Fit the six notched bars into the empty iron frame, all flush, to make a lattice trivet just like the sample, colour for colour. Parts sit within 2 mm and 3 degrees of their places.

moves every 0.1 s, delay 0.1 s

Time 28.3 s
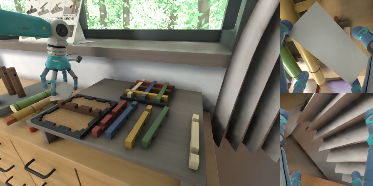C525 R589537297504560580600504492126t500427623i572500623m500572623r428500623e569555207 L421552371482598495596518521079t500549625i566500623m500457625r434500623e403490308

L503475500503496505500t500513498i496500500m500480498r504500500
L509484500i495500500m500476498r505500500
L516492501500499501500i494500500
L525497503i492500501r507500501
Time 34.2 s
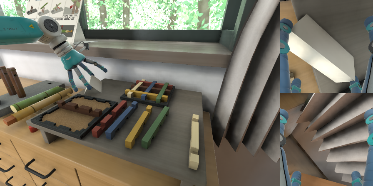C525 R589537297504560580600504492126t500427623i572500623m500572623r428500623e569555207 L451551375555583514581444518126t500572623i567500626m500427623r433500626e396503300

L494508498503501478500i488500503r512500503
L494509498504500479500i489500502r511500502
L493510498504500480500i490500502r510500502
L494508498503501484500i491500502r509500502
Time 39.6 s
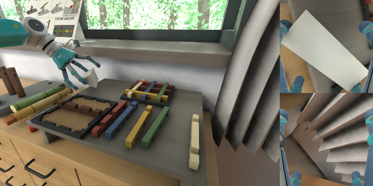C525 R589537297504560580600504492126t500427623i572500623m500572623r428500623e569555207 L451544372560579510575440528115t500564623i566500622m500436623r433500623e394499300

L512493489482487515500r514500503
L513497489482486516500i486500503
L514498489483485517500r515500502
L514498489485484518500i485500503
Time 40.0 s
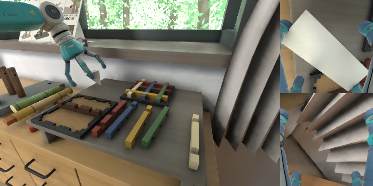C525 R589537297504560580600504492126t500427623i572500623m500572623r428500623e569555207 L456543367539592496576470557115t500564623i566500623m500436623r434500623e402493307

L513498489487484519500r516500502
L513498489488484519500
L513498489489484519500i484500502
L513499489490484520500i483500502r516500502
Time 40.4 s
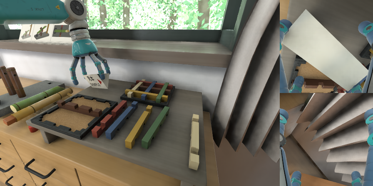C525 R589537297504560580600504492126t500427623i572500623m500572623r428500623e569555207 L461542363514598483563504577115t500564623i567500623m500436623r434500623e414489312

L513500489492484521500
L512502490494486519500i483500502r517500502
L509505492496490514500i483500503r518500503
L505507495498494508500i482500503
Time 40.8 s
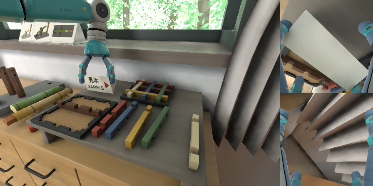C525 R589537297504560580600504492126t500427623i572500623m500572623r428500623e569555207 L466544358490596472540529587115t500564623i566500622m500436623r434500622e428488315

L502506498499498503500
L501504501501500501500i481500503r519500503
L502502503503500499500
L502501505504500498500i481500503r520500503
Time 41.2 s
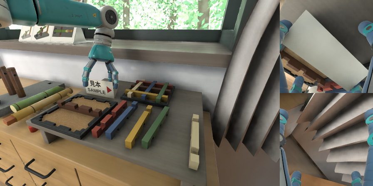C525 R589537297504560580600504492126t500427623i572500623m500572623r428500623e569555207 L467546358486595472535531588115t500564623i566500623m500436623r434500622e430489315

L502501506505500497500i480500503
L502502506506501497500r521500503
L502503505506501497500
L502504505506500497500i479500503
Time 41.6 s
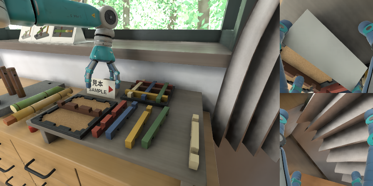C525 R589537297504560580600504492126t500427623i572500623m500572623r428500623e569555207 L468548361490597479537523590115t500564623i566500623m500436623r434500622e428489315

L502504505505500498500r521500503
L502504504504501498500r522500503
L502505504504501498500i478500503
L501504503
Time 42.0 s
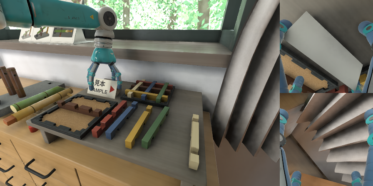C525 R589537297504560580600504492126t500427623i572500623m500572623r428500623e569555207 L469549363493599486538516591115t500564623i566500622m500436623r434500623e427490315

L500503502502500499500i477500503r523500503
L500501500
Li476500503
Lr524500503
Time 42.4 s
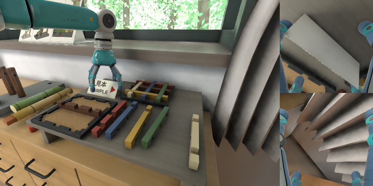C525 R589537297504560580600504492126t500427623i572500623m500572623r428500623e569555207 L469551364494599488538513591115t500564623i566500623m500436623r434500623e427491315

hold
Lt500505500i480500505m500495500r520500505
Lt500509500i485500507m500491500r515500507
Li486500507r514500507
Lt500504500i487500506m500496500r513500506
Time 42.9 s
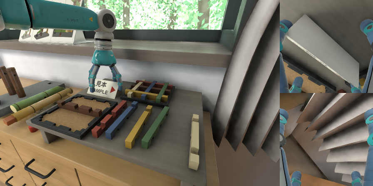C525 R589537297504560580600504492126t500427623i572500623m500572623r428500623e569555207 L469551364494599488538513591126t500571623i567500625m500429623r432500624e427491315

Li487500504
Li488500504r513500504
Li488500503
Li490500503r512500503
Li490500503
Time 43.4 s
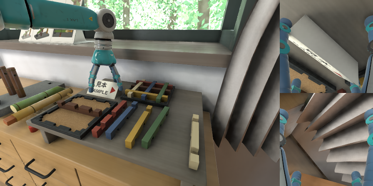C525 R589537297504560580600504492126t500427623i572500623m500572623r428500623e569555207 L469550364494599488538513591126t500573623i568500625m500427623r431500625e426491315

Li491500502r510500502
Li492500502
L500499500i493500502r508500502
L500497500i494500502r507500502e501503500
L500493499i495500501r506500502
L500488499i496500501r505500501
